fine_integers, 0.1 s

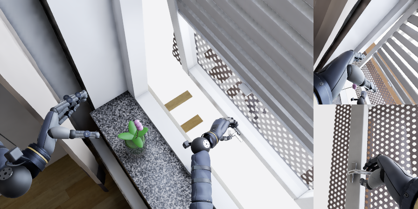R 632 -589 148, 8 -73 -68, 99 -1 13, 30, tips 15 25 124, 21 70 125, 4 70 125, -12 70 122, -28 72 109. L 422 -131 707, 45 -88 -15, -89 -45 0, 96, tips 15 12 123, 21 -106 124, 4 -106 125, -13 -107 122, -28 -104 102. Camera 133 -340 1427, 42 5 -91, 11 -99 -1
63162,-58877,14837,17580,16437,-6273,3029,1504,2480,12407,2095,6998,12531,412,7020,12505,-1237,7016,12168,-2770,7211,10942,42231,-13134,70721,16858,-10316,14422,9600,1502,1195,12310,2112,-10563,12425,398,-10616,12531,-1256,-10692,12153,-2815,-10435,10223

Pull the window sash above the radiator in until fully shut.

63233,-59390,14309,17565,16436,-6241,2434,1507,2820,12404,2095,6798,12531,412,6920,12505,-1238,6620,12168,-2770,6814,10942,42205,-13143,70726,16853,-10317,14427,9600,1501,1195,12310,2112,-10563,12425,399,-10616,12531,-1257,-10692,12153,-2816,-10435,10223
